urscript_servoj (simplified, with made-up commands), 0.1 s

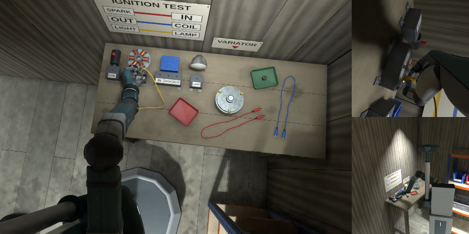R joints -74 61 94 -39 -67, 281 662 46, 71 44 -56, -51 86 2, 1, tips 16 35 106, 18 55 109, 6 45 63. Torso joints 684. Base. Camera 330 216 1222, 4 17 -98, 97 -25 -1
servoj([-1.2847, 1.0689, 1.6365, -0.6871, -1.1689])
rq_move(253)
set_thumb([0.016, 0.035, 0.106])
set_index([0.018, 0.055, 0.109])
set_middle([0.006, 0.045, 0.063])
set_torso([0.684])
set_base([0.000, 0.000, 0.0000])

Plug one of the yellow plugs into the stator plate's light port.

servoj([-1.2849, 1.0982, 1.6176, -0.6881, -1.1707])
rq_move(255)
set_thumb([0.021, 0.057, 0.090])
set_index([0.026, 0.029, 0.087])
set_base([0.000, 0.000, -0.0001])
